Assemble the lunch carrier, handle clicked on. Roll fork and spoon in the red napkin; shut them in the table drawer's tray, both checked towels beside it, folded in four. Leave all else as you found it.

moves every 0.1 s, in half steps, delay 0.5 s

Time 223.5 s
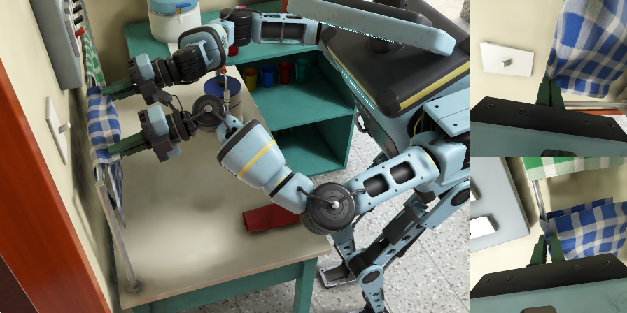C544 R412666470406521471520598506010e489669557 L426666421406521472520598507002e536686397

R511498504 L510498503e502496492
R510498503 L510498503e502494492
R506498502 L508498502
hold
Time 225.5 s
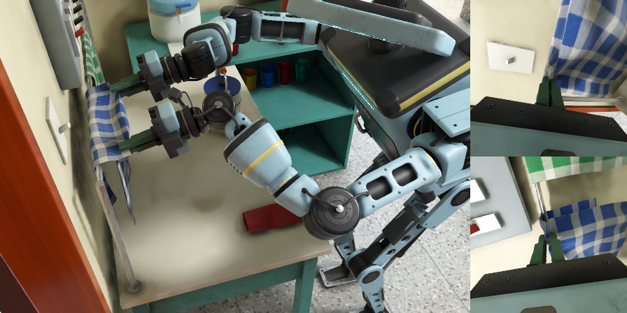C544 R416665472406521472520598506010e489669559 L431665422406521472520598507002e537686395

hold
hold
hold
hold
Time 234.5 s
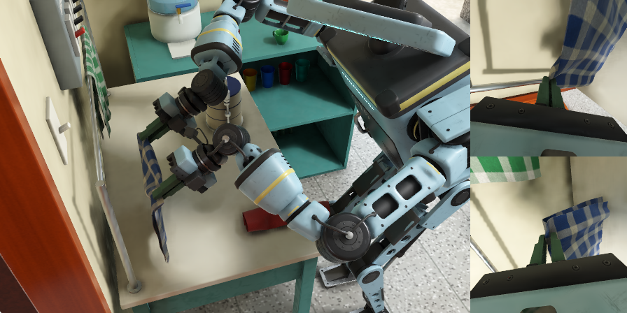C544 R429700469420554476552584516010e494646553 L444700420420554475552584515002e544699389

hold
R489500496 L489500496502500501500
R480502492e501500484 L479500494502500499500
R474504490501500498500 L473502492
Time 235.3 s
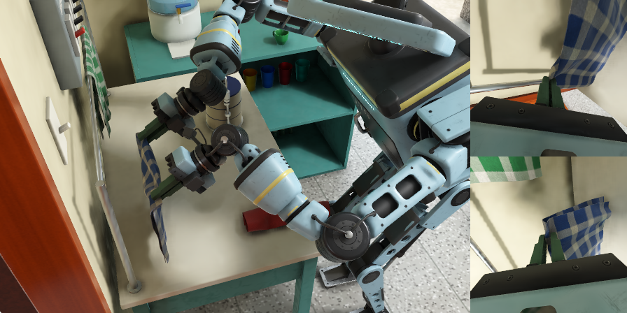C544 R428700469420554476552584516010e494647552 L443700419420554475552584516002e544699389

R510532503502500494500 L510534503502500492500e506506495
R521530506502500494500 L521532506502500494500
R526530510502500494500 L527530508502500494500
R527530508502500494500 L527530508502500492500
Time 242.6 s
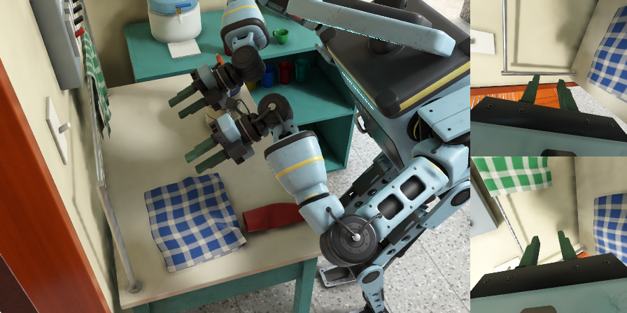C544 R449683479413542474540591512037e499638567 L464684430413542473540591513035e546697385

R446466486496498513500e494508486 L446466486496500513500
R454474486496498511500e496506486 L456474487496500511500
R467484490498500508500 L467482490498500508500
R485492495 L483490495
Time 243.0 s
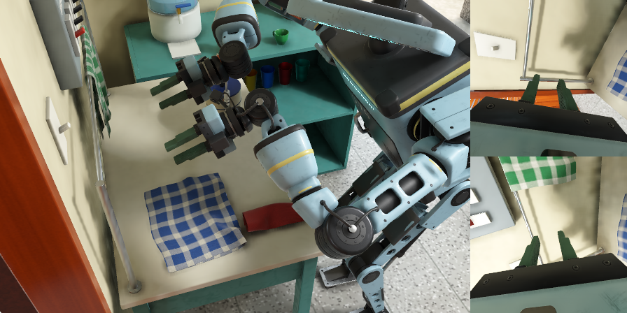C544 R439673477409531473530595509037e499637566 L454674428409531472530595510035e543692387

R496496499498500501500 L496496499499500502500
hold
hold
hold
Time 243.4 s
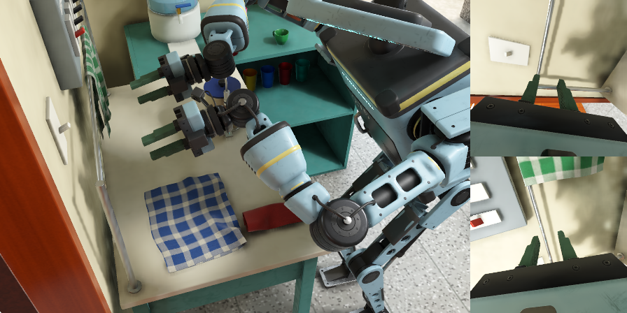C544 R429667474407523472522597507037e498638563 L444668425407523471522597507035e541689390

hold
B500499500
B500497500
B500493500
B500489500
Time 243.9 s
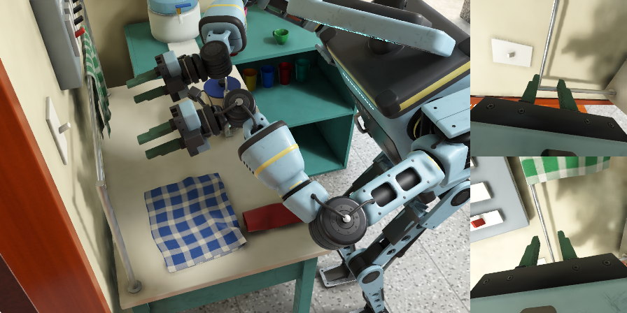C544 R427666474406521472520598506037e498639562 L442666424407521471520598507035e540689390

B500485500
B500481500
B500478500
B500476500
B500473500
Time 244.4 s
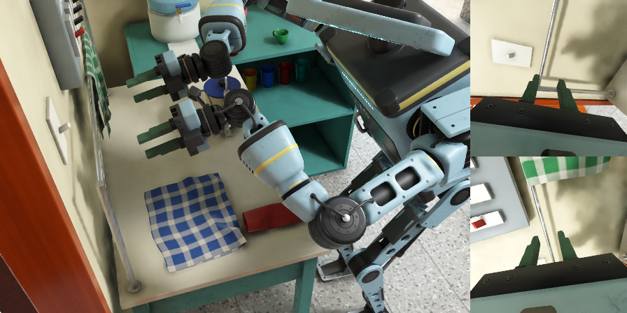C544 R427666474406521472520598506037e497639563 L442666425407521471520598507035e540689392

B500470500
B500468501
B500466501
B500464500
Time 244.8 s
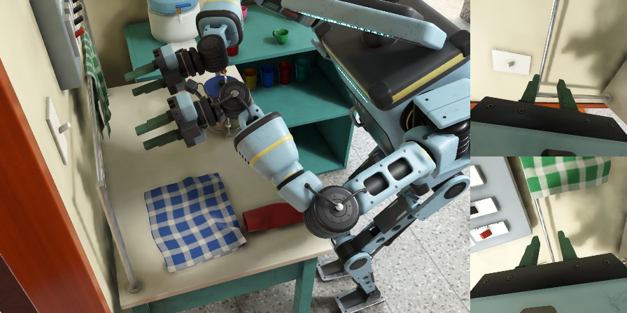C544 R424666482406521472520598506037e495639571 L439666433407521471520598507035e538689399

B500463500
B500462500
B500462500
B500462500
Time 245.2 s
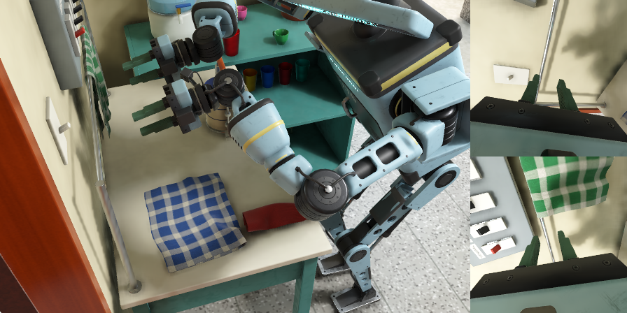C544 R420666494406521472520598506037e491639583 L435666445407521471520598507035e534689411

B500462500
B500462500
B500464500
B500465500
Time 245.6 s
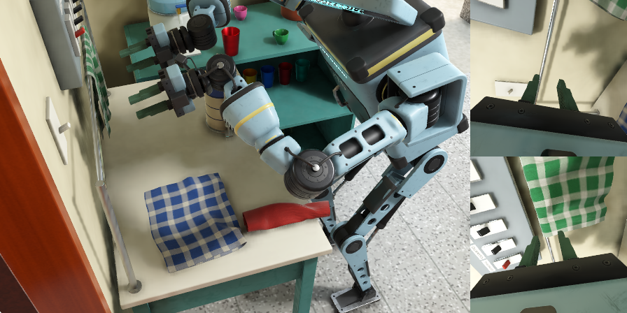C544 R416666510406521472520598506037e486639598 L431666461407521471520598507035e529689427

B500467501
B500469501
B500471500
B500474500
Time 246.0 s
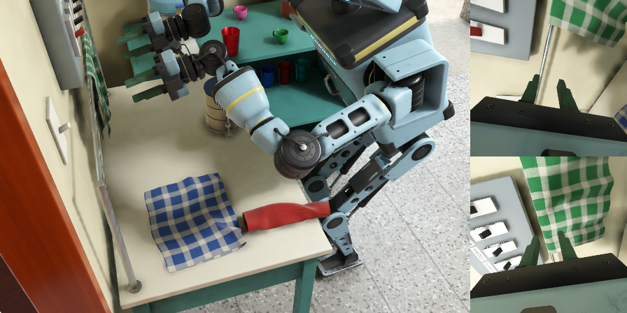C544 R411666526406521472520598506037e482639614 L426666477407521471520598507035e524689443

B500477500
B500480500
B500483500
B500487500
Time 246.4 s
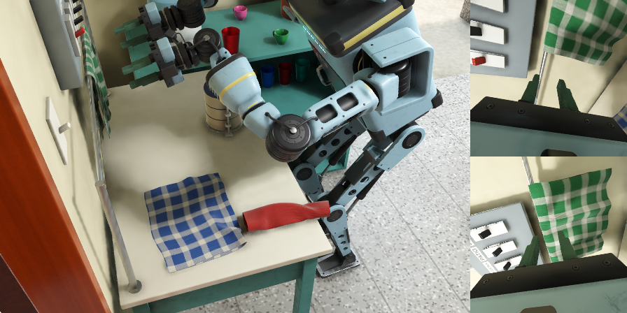C544 R406666540406521472520598506037e477639628 L421666490407521471520598507035e520689456

B500490500
B500494500
hold
hold
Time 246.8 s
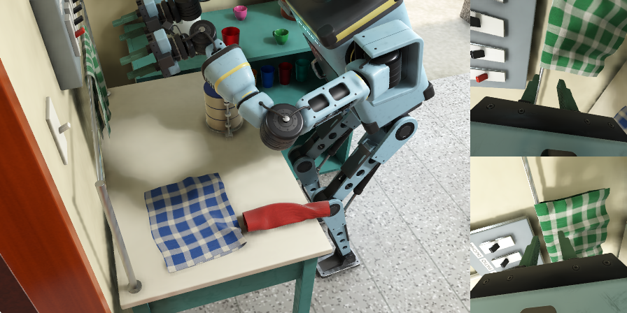C544 R403666550406521472520598506037e474639638 L418666500407521471520598507035e517689466

R499500498 L499500498
R490500497 L490500497
R480500496 L480498496
R467498492 L467498492
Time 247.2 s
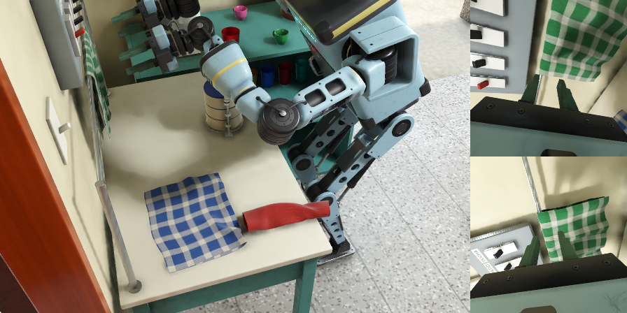C544 R402666554406521472520598506037e473639642 L417666505407521471520598507035e516689471

R459498490 L457498489
R455500488 L454498488500502500500
R455498488 L455498488
R465498491 L466498489
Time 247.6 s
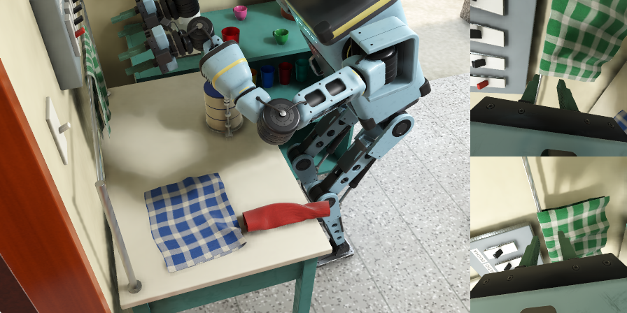C544 R401666553406521472520598506037e473639642 L416666504407521471520598507035e516689471

R476498495 L475498492499500502500
R489498496
L496500499
L501500498
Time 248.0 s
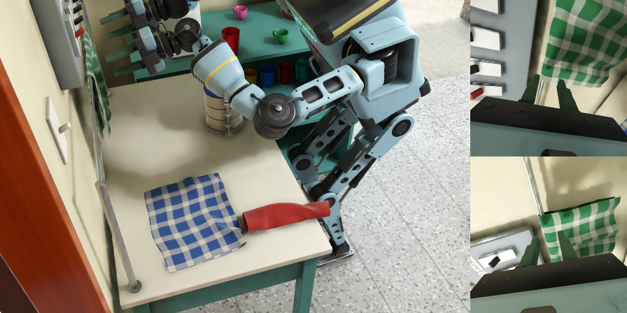C544 R394666552406521472520598506037e471642638 L409666502407521471520598507035e513687474

hold
L500500500
R496500499 L496502499
R492502498 L494502498
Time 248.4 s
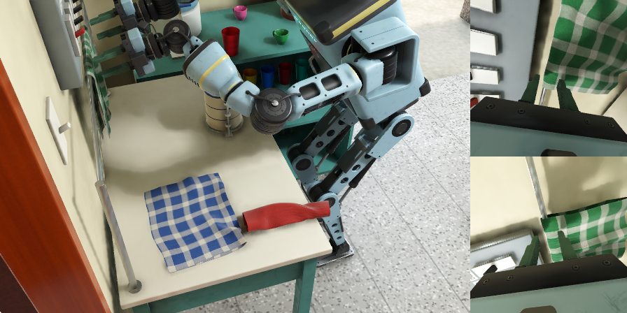C544 R387665550406521472520598506037e470643635 L402666501406521471520598506035e512686477

R490502497 L492502500
R490502499 L490502499
R490502499e500498492 L488502498
R489502496 L489502496
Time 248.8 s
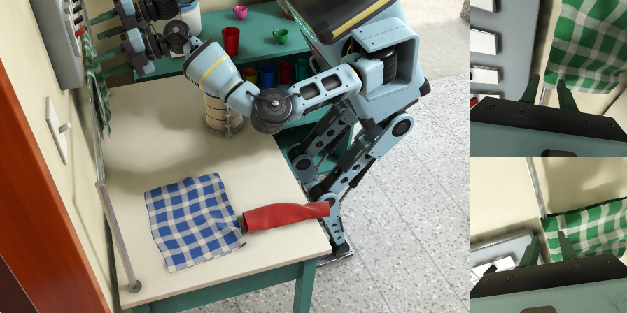C544 R387665550406521472520598506037e470644635 L402666501406521471520598506035e512686477

R489502496 L490502497
R490506497 L490502497
R490502497 L490502499
R490500497 L490502497
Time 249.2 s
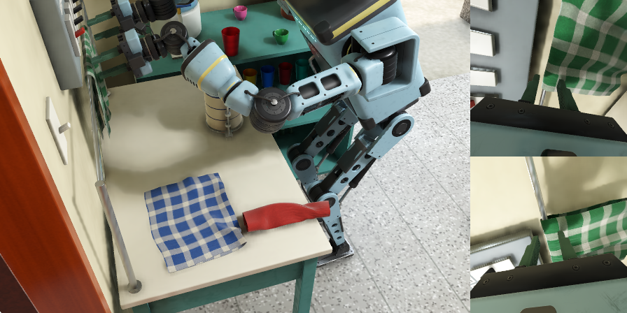C544 R385666550406521472520598506037e470644634 L400666500406521471520598506035e511685478

R489502496 L490502497
R489502496 L489502496
R490502499 L488504498
R490502497 L490504499
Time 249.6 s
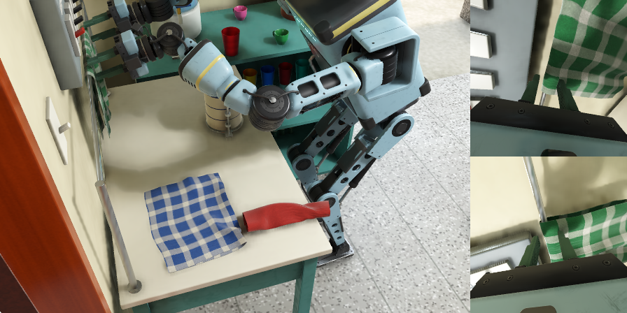C544 R383666549406521472520598506037e470645632 L398667500406521471520598506035e510685479

R490504497 L492502498
R494502498 L494500498
R498500499
hold
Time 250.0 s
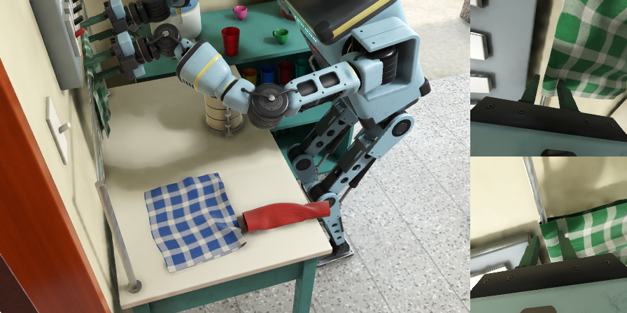C544 R380667549406521472520598506037e470646630 L395667499406521471520598506035e510684481

hold
hold
R500500500500500500497 L501502498500500500497
R500500500500500500496 L501502498500500500496
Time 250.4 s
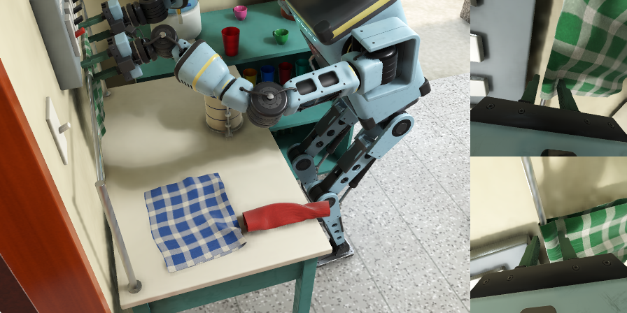C544 R378667548406521472520598506037e469647629 L393668499406521471520598506035e509684482

hold
R499500502500500500497 L500500500500500500497
hold
R500500500500500500497 L500500500500500500497
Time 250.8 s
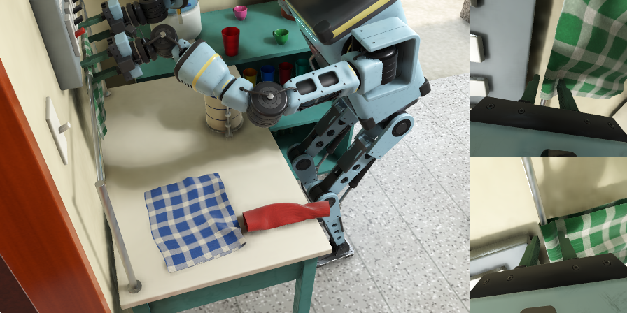C544 R378667548406521472520598506037e469647629 L393668499406521471520598506035e509684482

hold
R500500500500500500497 L500500500500500500497
hold
R500500500500500500497 L500500500500500500497
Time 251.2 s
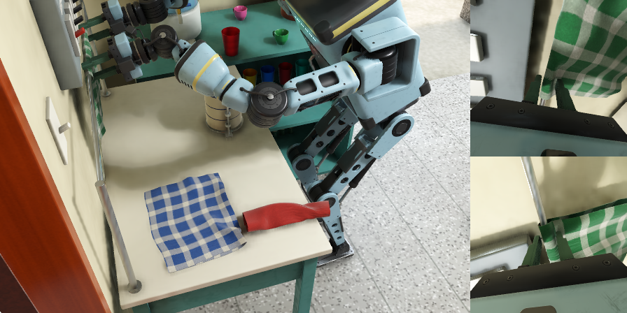C544 R378667548406521472520598506030e469647629 L393668499406521471520598506028e509684482

hold
R500500500500500500497 L500500500500500500497
hold
R500500500500500500497 L498500499500500500497
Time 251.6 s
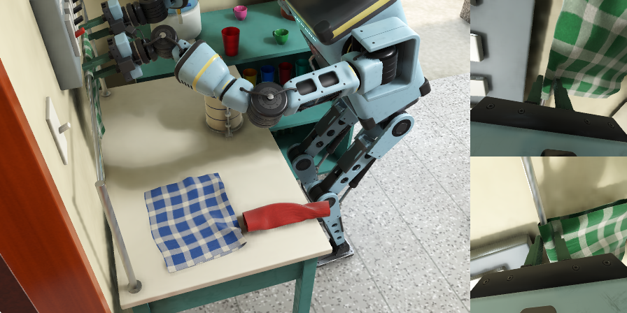C544 R378667548406521472520598506024e469647629 L393668499406521471520598506022e509684482

hold
R498500499500500500497 L500502500500500500497
hold
hold
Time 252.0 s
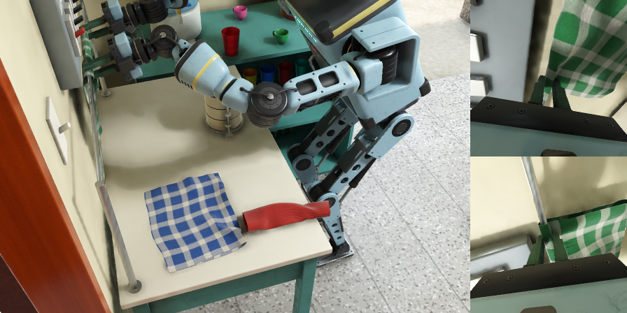C544 R378667548406521472520598506018e469647629 L393668499406521472520598506017e509684482

R500500500499500502496 L500502500501500498496
R500500500499500502509 L500502500501500498509
R498500499500500500500
hold
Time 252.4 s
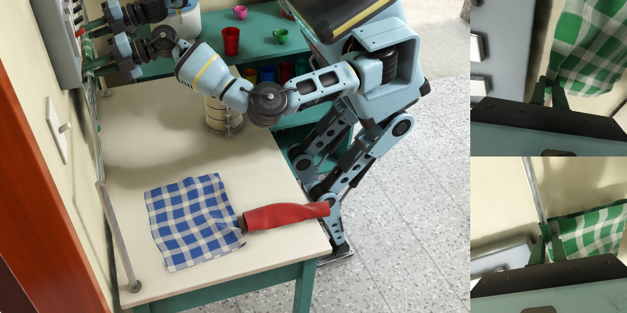C544 R378667548406521472520598506015e469647629 L393668499406520472520598506014e509684482

hold
hold
hold
hold
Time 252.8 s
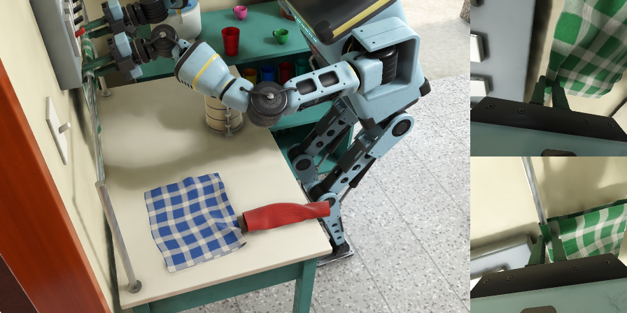C544 R378667548406520472519598506014e469647629 L393668499406521472520598506014e509684482

hold
hold
R502500501
R504500501 L502500501
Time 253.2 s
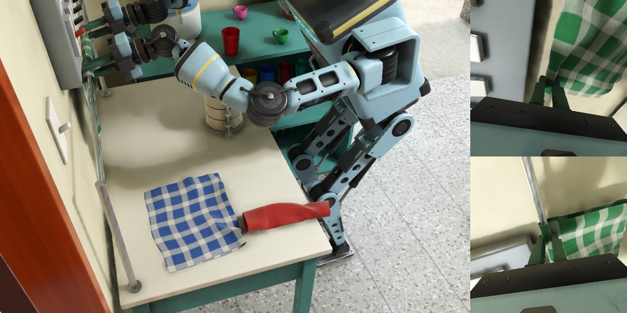C544 R378667548406521472520598506015e469647629 L393668499406521472520598506014e509684482

R506498502 L506500502
R508498502 L508500502
R508498502 L510500503
R508498500 L510500503
R508498500 L508500502
R508498502 L508500502
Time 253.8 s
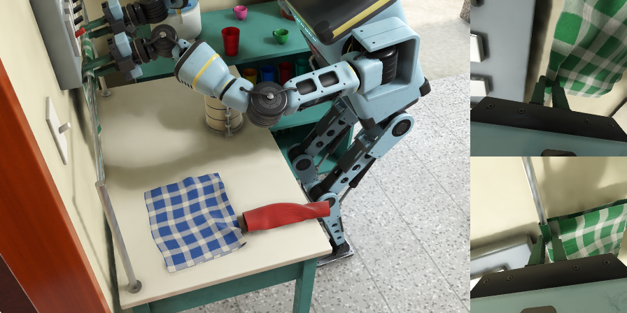C544 R379667548406520472520598506015e469647630 L393668499406521472520598506014e509684482

R508498502 L508500502
R508498502 L507500504
R506498502 L505500504
R504498501 L506500502500500500509
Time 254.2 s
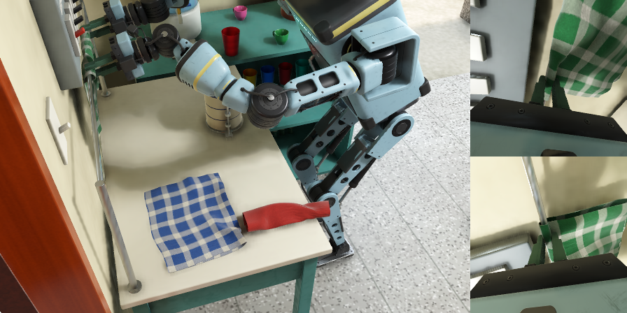C544 R380667549406520472520598506015e469646631 L395667499406521472520598506014e509684481

R504500501 L504500501
R504500501 L504498501500500500497
R504500501 L504498501500500500509
R504500501 L504498501500500500497
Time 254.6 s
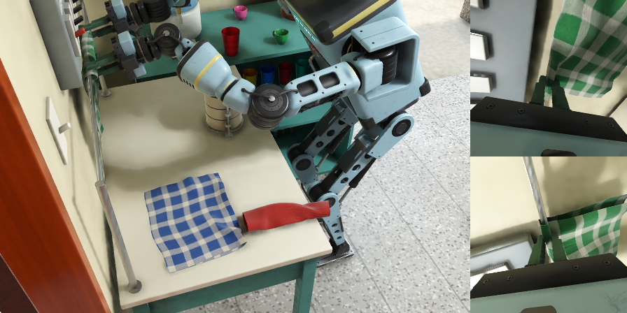C544 R381667549406521472520598506014e470646631 L396667499406521471520598506014e510684480

R504500501 L504498501500500500497
R506498502 L506498502500500500497
R506498502 L506502502
R506498502 L506500502
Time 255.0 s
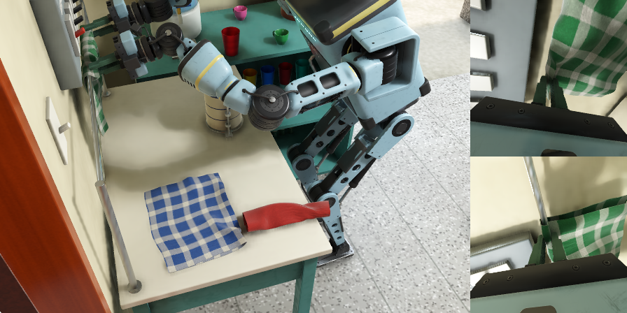C544 R382666549406520472520598506014e470645632 L397667500406521471520598506009e510685480

hold
hold
L500500500500500500509
hold
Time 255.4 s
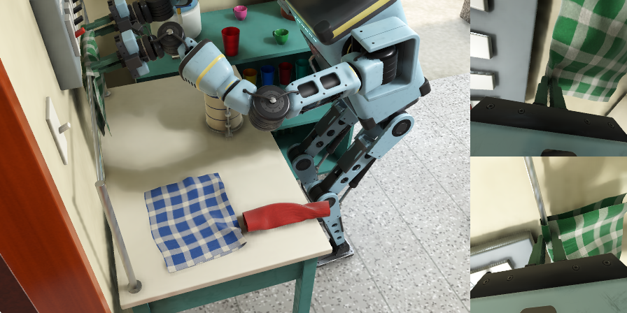C544 R383666550406520472520598506014e470645633 L398667500406521472520598506006e510685479

hold
L500500500
hold
hold
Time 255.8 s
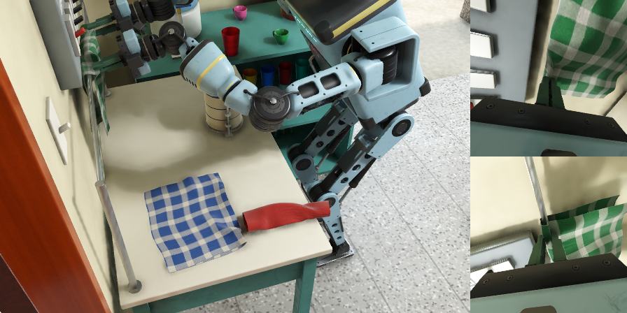C544 R384666550406521472520598506014e470645633 L399666500406521471520598506002e511685479

hold
R500500500500500500505 L500500500500500500505
hold
R500500500500500500505
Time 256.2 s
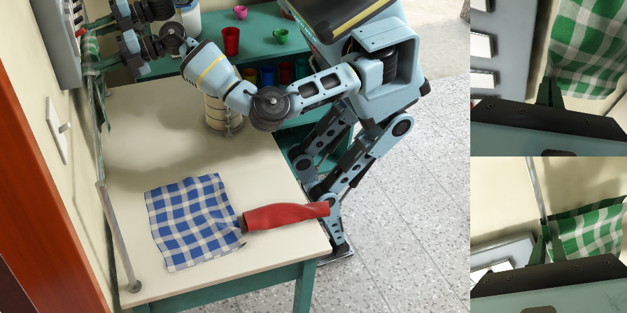C544 R384666550406521472520598506014e470645633 L399667500406521471520598506003e511685479

hold
hold
hold
hold
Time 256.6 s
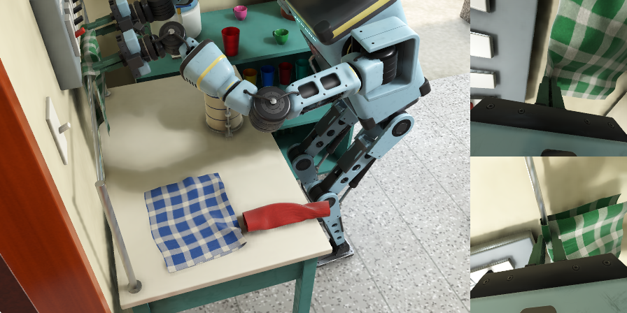C544 R384666550406521472520598506012e470645633 L399667500406521471520598506003e511685479

hold
hold
hold
hold
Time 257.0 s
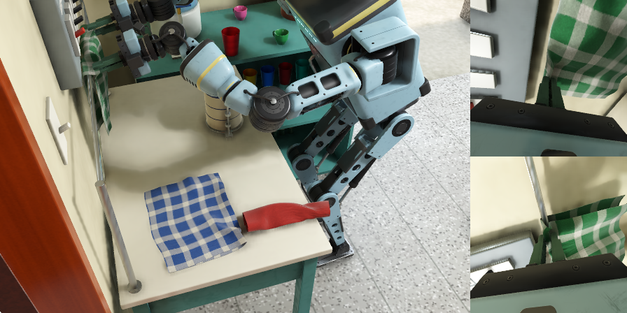C544 R384666550406520472520598506012e470645633 L399666500406520471520598506002e511685479

hold
hold
hold
hold
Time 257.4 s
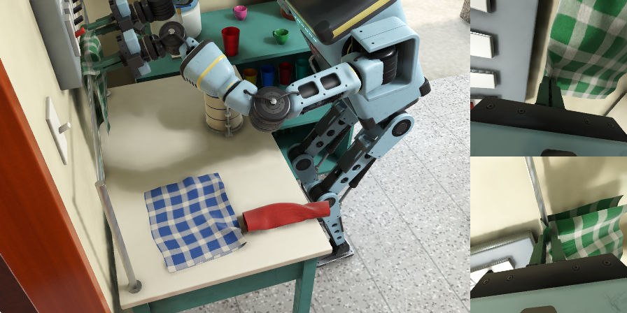C544 R384666550406521472520598506012e470645633 L399666500406520471520598506002e511685479

R502500501
R504500501 L504500501501500498500
R508500502 L508502502
R510502503 L510502503
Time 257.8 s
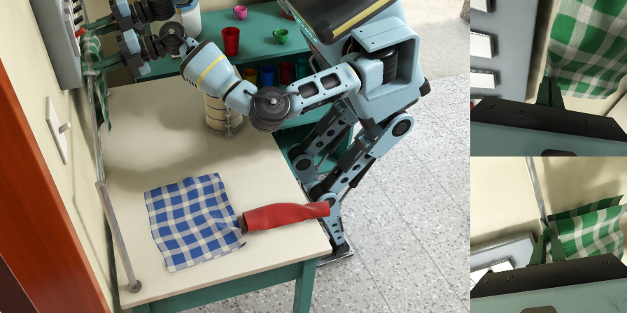C544 R384666550406521472520598506012e470645633 L399666500406520471520598506002e511685479

R511502504 L510502503
R511502504e505490506 L510500503
R511500504 L511502504
R510502503 L511502504
R510502503501500498500 L510502503
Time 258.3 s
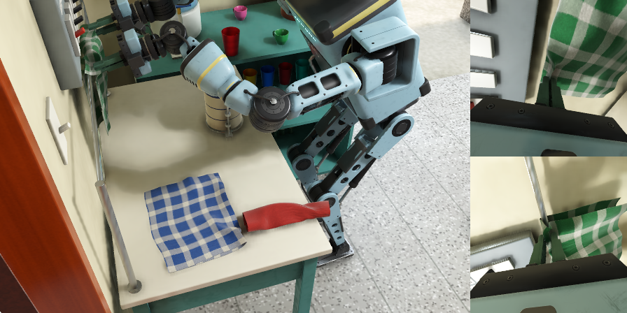C544 R385666550406520472520598506012e470645634 L400666501406521472520598506002e511685479

R510504503 L510504503e505498491
R511504504 L510504503
R511506504 L510504503501500498500
R510506503501500498500 L510506503
